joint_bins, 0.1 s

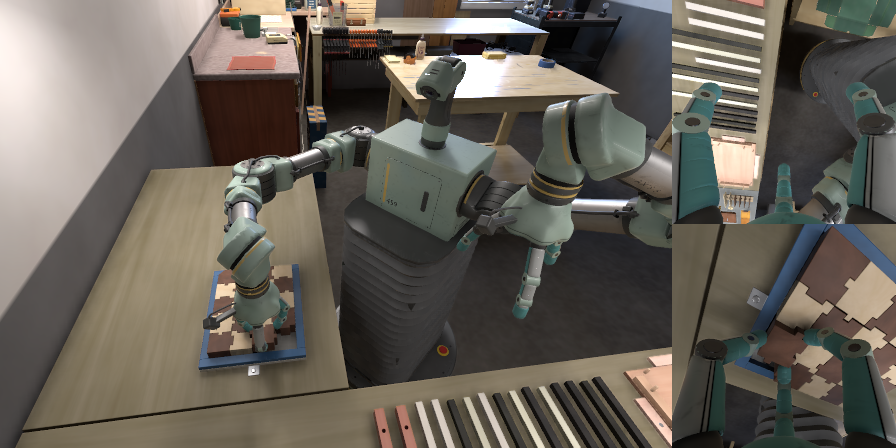R joints 95 9 -84 64 -130 122 -36, 583 -29 54, -1 0 -100, -64 -77 1, 47, tips 0 -30 146, 28 17 146, -28 16 146. L joints 151 57 -107 110 -105 146 -92, 317 312 290, 0 0 -100, 0 -100 0, 142, tips 0 82 147, 71 -41 147, -71 -41 147. Torso joints 250. Base. Camera 802 347 703, -58 -49 -64, -66 75 3

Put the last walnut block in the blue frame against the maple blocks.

127 128 128 128 128 127 128 59 128 128 128 128 128 128 129 129 128 128 128 128 128 128 128 128 255 128 128 128 128 128 128 128 128 128 128 128 128 128
